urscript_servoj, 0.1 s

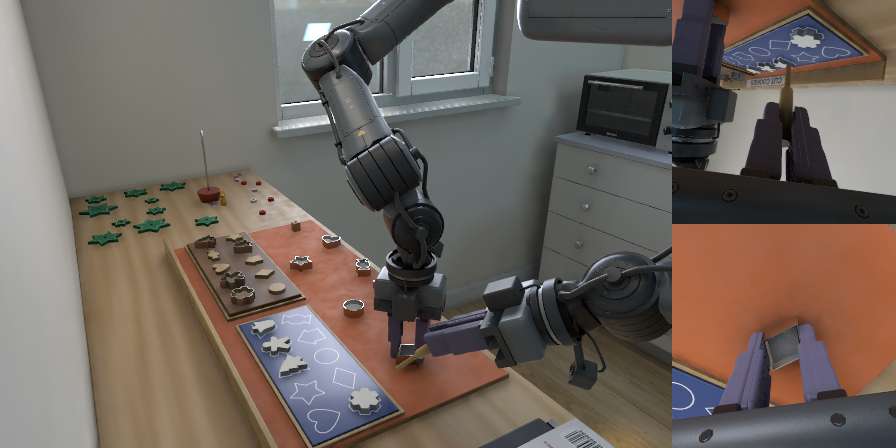R joints 56 13 -99 84 -68 -31 116, 355 -24 26, 0 0 -100, -66 75 0, 27. L joints 60 53 -125 111 23 -9 54, 397 93 132, 48 -72 -50, 83 55 0, 11. Torso joints 769. Base. Camera 744 485 499, -44 -81 -39, -88 48 -3
servoj([0.9730, 0.2286, -1.7318, 1.4621, -1.1911, -0.5429, 2.0223]) # right
rq_move(181) # right
servoj([1.0453, 0.9246, -2.1745, 1.9330, 0.4092, -0.1552, 0.9504]) # left
rq_move(225) # left
set_torso([0.769])
set_base([0.000, 0.000, 0.0000])

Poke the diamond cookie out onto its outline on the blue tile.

servoj([0.9880, 0.2370, -1.7165, 1.4986, -1.2279, -0.5416, 2.0510]) # right
rq_move(255) # right
rq_move(255) # left
